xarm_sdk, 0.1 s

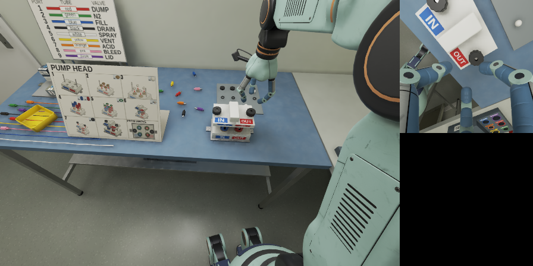R 463 -62 219, 0 1 -100, 21 -98 -1, 44, tips 0 -31 147, 25 15 147, -25 15 147. Base. Head -10 53. Camera 48 197 610, 59 -11 -80, -17 -98 0
arm.set_servo_cartesian([462.6, -61.7, 219.2, -179.6, -0.1, 12.0])
arm.set_gripper_position(262)
arm.move_thumb(0.0, -31.5, 146.6)
arm.move_index(25.1, 14.5, 146.5)
arm.move_middle(-25.2, 14.7, 146.5)
base.move(0.0, 0.0, 0.0)
head.move(-10.1, 53.1)

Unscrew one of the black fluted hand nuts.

arm.set_servo_cartesian([470.0, -77.2, 211.2, -179.6, -0.1, -9.0])
arm.move_thumb(0.0, -30.5, 146.9)
arm.move_index(26.1, 14.5, 146.9)
arm.move_middle(-26.1, 14.7, 146.9)
